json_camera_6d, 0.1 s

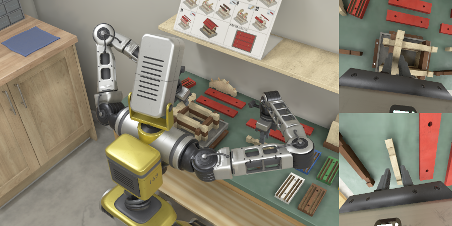R 393 104 1577, 4 75 66, 60 -55 58, 28. L 63 -49 1646, 34 44 83, 75 42 -52, 17. Base. Camera 1198, -4 -75 -66
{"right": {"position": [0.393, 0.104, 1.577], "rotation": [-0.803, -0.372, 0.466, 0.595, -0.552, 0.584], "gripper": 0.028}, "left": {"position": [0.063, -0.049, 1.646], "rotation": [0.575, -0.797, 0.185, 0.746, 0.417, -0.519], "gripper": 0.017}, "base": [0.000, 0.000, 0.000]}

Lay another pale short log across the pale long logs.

{"right": {"position": [0.393, 0.104, 1.577], "rotation": [-0.803, -0.372, 0.466, 0.595, -0.552, 0.584], "gripper": 0.028}, "left": {"position": [0.057, -0.052, 1.660], "rotation": [0.527, -0.827, 0.194, 0.785, 0.387, -0.483], "gripper": 0.000}, "base": [0.000, 0.000, 0.000]}
